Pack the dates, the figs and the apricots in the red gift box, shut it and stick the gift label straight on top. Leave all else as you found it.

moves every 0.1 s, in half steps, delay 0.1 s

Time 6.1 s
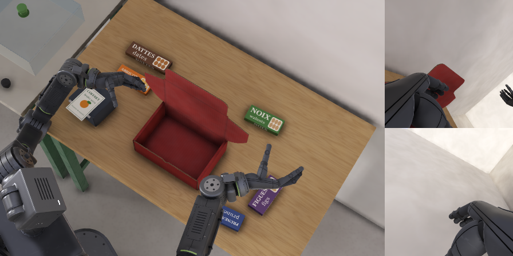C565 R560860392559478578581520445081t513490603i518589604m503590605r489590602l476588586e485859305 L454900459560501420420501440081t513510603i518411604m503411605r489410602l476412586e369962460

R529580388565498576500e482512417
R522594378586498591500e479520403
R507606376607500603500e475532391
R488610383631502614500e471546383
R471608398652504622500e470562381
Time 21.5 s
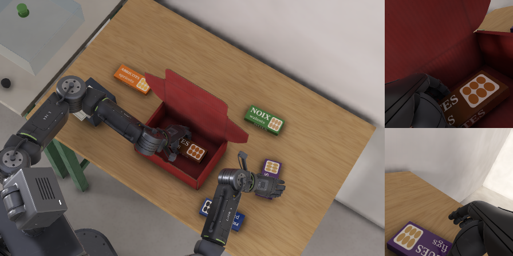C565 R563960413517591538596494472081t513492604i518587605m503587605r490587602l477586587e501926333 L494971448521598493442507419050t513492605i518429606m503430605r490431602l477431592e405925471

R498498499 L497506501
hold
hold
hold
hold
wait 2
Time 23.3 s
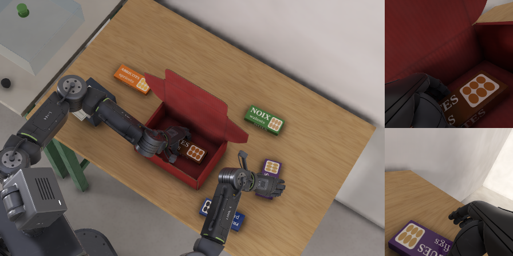C565 R564962415517591538596494472081t513492604i518587605m503587605r490587602l477586587e501926335 L494974449521598493442507419052t514494605i518429606m503430605r490431602l477431592e405923471

R509554520 L494470501t499502500i500497500m500497500r500497500l500497500e501462506
R509554520 L486450503499500497500t500502500i500497500m500496500r500496500e487458513
R506544516 L465426510496502488500t500507500i500492500m500491500r500490500l500490498e455460526
R504530512 L440408519494504480500t499512500i500489500m500487500r500486500l500487496e418460538
R501516506 L414398530488506466500t499511499m500488500r500489500l500488495
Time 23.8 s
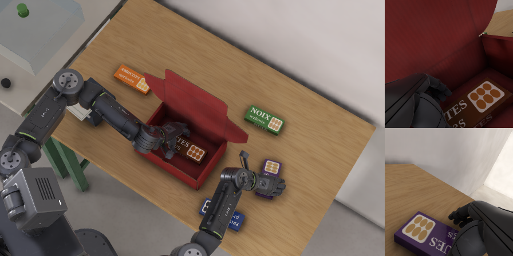C565 R566972418517591538596494472081t513492604i518587605m503587605r490587602l477586587e498930342 L491965450524597492442508419064t514499605i518422606m503422606r490423603l477423591e404917473

L392398538484508454500i500494499r500492500
L380404549480510442500
L373414556477510435500
L369426566477512433500i500499500
L368438575477512435500i500499500
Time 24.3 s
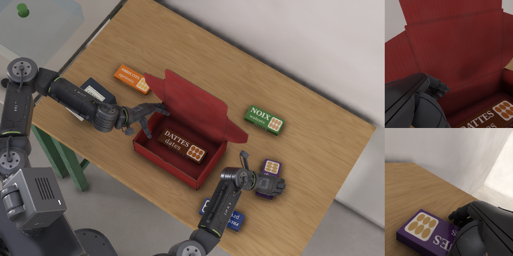C565 R566974419517591538596494472081t513492604i518587605m503587605r490587602l477586587e497930343 L471946458555581480442519421081t513508604i518414605m503413606r490412603l477416588e369913481

L371452586481510448500
L375470598485508464500
L390490612491504487500
L407508626498498511500l499498499
L432522635505492532500
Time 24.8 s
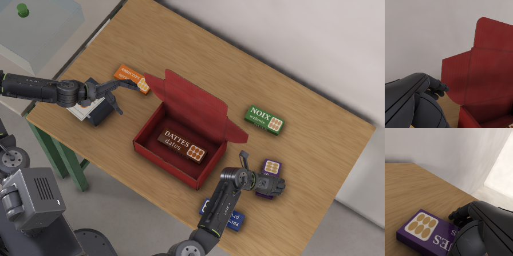C565 R566974419517591538596493472081t513492604i518587605m503587605r490587602l477586587e497930344 L448939477573561469444526421081t513508604i518413605m503413606r490412603l477416588e330909469

L456536638509488549500
L481550636512488558500
L499562630513490561500
L514570614511492553500
L523572593509492541500
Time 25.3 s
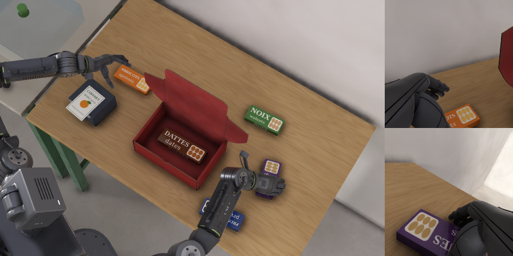C565 R566974419517591537596493472081t513492604i518587605m503587605r490587602l477586587e497930344 L440949505551583478444513418081t513508604i518413605m503413606r490412603l477415587e332907470

L525564561506494528500
L520552532505496518500
L514532511
hold
hold
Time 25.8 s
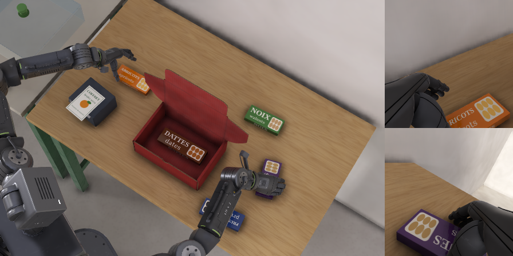C565 R566974419517591537596493472081t513492604i518587605m503587605r490587602l477586587e497930343 L444960516538591482445506417081t513508604i518413605m503413606r490412603l477415587e344916475

hold
L499500497
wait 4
L500498496
hold
hold
hold
Rt500505500i500497500m500497500r500498500 L503508495e509500504
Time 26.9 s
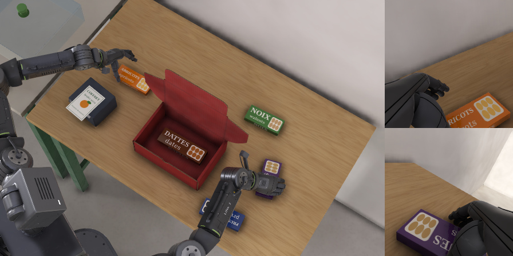C565 R566974419517591537596493472081t513492604i518587605m503587605r490587602l477586587e497930344 L444960515537591483445507417081t513508604i518413605m503413606r490412603l477415587e344916476

Rt500510500i500492500m500491500r500492500l500496502 L506520494e514504504
Rt500514500i500488500m500488500r500489500l500493504 L513536491500498500500e520510506
Rt500513500i500488500m500488500r500489500 L519550489
Rt500512500i500487500m500488500r500489500l500494503 L523556486
Rt500501500i500494500m500495500r500489500l500491502 L523554486500498500500
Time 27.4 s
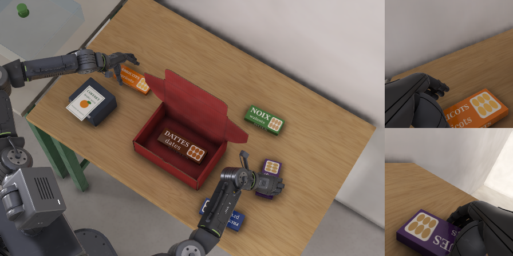C565 R566974419517591537596493472056t513506604i518574605m503574605r490577602l477580590e497930344 L446967515537591483446506416081t513508604i518413605m503413606r490412603l477415587e346917476

R498488499t500503500i500499500m500501500r500493500l500491501 L518544488
R497474498t500509500i500498500m500501500r499497500 L511532490
R497450498t500516499i500496500m500499499r499501500l500498500 L507518493
R498434496t500517499i500494500m500497500
R499434494l500498501
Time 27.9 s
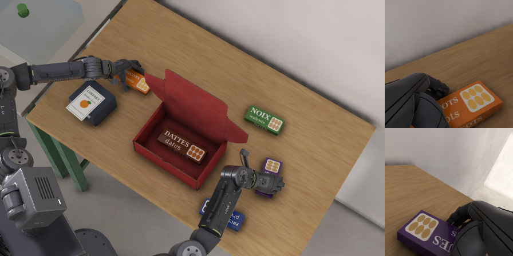C565 R566970419517591537596493472054t513506604i518573605m503573605r489572602l476571591e497929343 L450974513537591483446506416081t513508604i518413605m503413606r490412603l477415587e350921477

R499446497t500514499i500493500r501500500
R499464497
Rl501499500 Lr500501499
hold
hold
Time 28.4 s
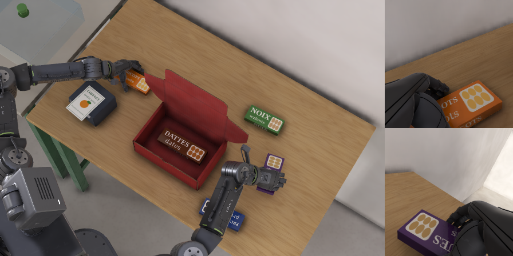C565 R566961419517591537596493472053t513507604i518573605m503573605r490573602l476571592e498925342 L450974513537591483446506416081t513508604i518413605m503413606r490412602l477415587e350921477

hold
hold
Lr500500501
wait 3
R483496494502494504500 Lt500492501i500505501m500505500r500506500l500505502
R460492491505484508500 Lt500486501i500511501m500510500r500512500l500510504
R429486488508470517500t498514499 Lt500487500i500511500m500511500l500511504
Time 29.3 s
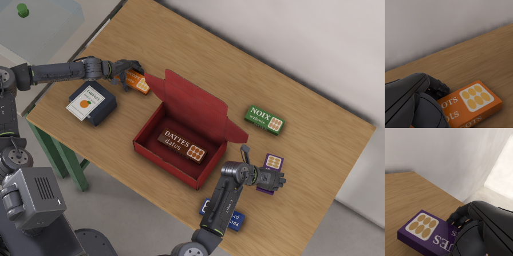C565 R565961419516591538596494473053t513507604i518573605m503573605r490573602l477571592e499925342 L450974513537591483446506416076t513504604i518416606m503415606r490414602l477418589e350921477

R403476485513456525500e520508410 Lt500490500i500509500m500511500r499513500l500511502
R384464484518444531500e519506405 Lt500490500i500509500m500512500r499513500l500497499
R374454485522438536500e513504406 L499498497t500496500i500499500m500501500r499507500l500496499
R369444489524434537500 L499488497t499492500i500499500
R367434495526434533500 L498474499t500488499i500502500m500498499
